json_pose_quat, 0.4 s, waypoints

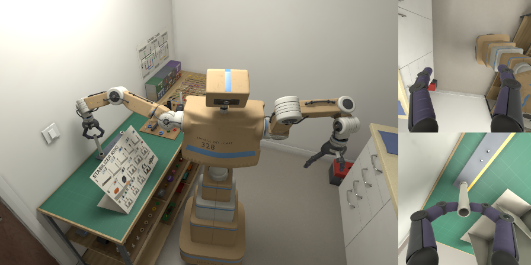R -42 -782 171, 0 2 -100, -37 93 2, 15, tips 0 -18 129, 0 14 130. L 222 455 384, 0 0 -100, 0 -100 0, 126, tips 0 75 146, 0 -74 147. Base. Camera 975 -8 1164, -76 -9 -65, -13 99 1
{"right": {"position": [-0.042, -0.782, 0.171], "rotation": [0.003, -0.187, 0.982, 0.009], "gripper": 0.015, "thumb": [0.000, -0.018, 0.129], "index": [0.000, 0.014, 0.130]}, "left": {"position": [0.222, 0.455, 0.384], "rotation": [0.000, 1.000, 0.000, -0.001], "gripper": 0.126, "thumb": [0.000, 0.075, 0.146], "index": [0.000, -0.074, 0.147]}, "base": [0.000, 0.000, 0.000]}

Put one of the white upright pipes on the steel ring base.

{"right": {"position": [-0.041, -0.781, 0.163], "rotation": [0.003, -0.188, 0.982, 0.009], "gripper": 0.000, "thumb": [0.000, -0.004, 0.122], "index": [0.000, -0.006, 0.118]}, "left": {"position": [0.222, 0.454, 0.384]}}
